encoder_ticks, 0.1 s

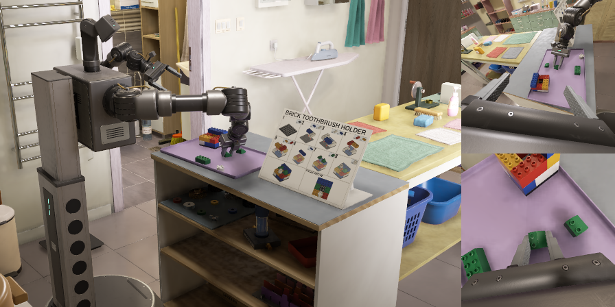R joints 93 37 -116 92 -32 15 -109, 588 -152 20, 11 58 -81, 98 -19 0, 30. L joints 68 54 -36 132 -64 -4 -101, 506 167 291, 49 -75 -44, -85 -32 -42, 110. Torso joints 717. Base. Camera -842 -2090 870, 56 75 -33, 80 -60 0
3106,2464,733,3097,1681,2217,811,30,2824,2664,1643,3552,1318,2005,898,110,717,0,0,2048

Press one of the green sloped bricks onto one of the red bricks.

3117,2469,739,3112,1673,2210,829,0,2824,2664,1643,3553,1318,2005,898,110,717,0,0,2048
